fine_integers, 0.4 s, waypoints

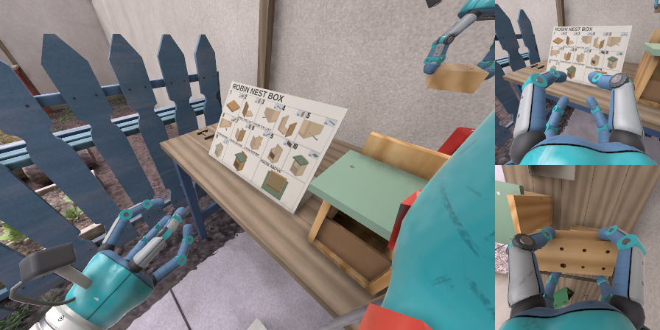R 143 -598 1199, 0 9 -100, -58 -81 -7, 84, tips 0 -49 123, 47 0 123, 0 48 123, -46 0 123. L 337 -71 1018, 43 -90 0, -64 -31 71, 46, tips 0 30 123, 30 0 123, 0 -29 123, -29 0 123. Base. Head -42 38. Camera 140 -59 1250, 59 -52 -62, -67 -74 0
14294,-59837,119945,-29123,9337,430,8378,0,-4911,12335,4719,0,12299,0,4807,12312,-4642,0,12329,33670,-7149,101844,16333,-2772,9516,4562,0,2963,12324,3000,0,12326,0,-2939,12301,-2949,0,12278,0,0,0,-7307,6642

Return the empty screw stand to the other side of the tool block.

14446,-59748,120021,-29126,9343,437,6878,0,-3212,12136,1923,0,11794,500,2107,11812,-2008,0,11818,33732,-7060,101818,16328,-2769,9507,4579,0,2966,12276,3016,0,12290,0,-3037,12287,-3039,0,12278,8718,30,-100,-7299,6642
